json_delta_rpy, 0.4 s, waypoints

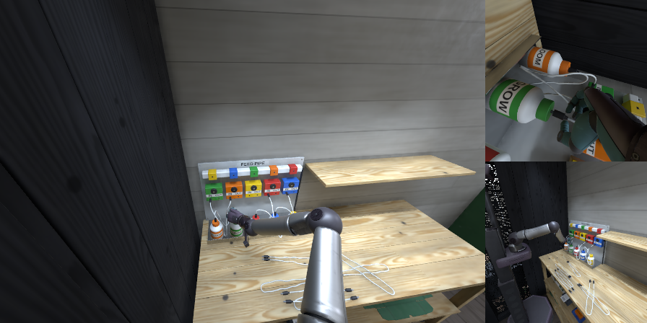R 751 87 178, 85 -24 -47, 27 96 0, 7, tips 17 31 107, 18 63 108, 6 43 73, -10 41 64, -21 39 59. Base. Camera 34 141 929, 87 -11 -47, -13 -99 0

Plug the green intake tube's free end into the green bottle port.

{"arm": {"position": {"x": 1.3, "y": -0.5, "z": 0.2}, "grip": 0.00, "thumb": {"thumb_x": 0.0, "thumb_y": 5.0, "thumb_z": -1.0}, "index": {"index_x": 0.0, "index_y": -5.0, "index_z": 0.0}, "middle": {"middle_x": 0.0, "middle_y": 0.2, "middle_z": 0.3}, "ring": {"ring_x": -0.1, "ring_y": -1.3, "ring_z": 2.5}, "little": {"little_x": 0.2, "little_y": -0.5, "little_z": -0.4}}, "base": {"forward": 0.0, "left": -0.1, "turn_left": 0.0}}
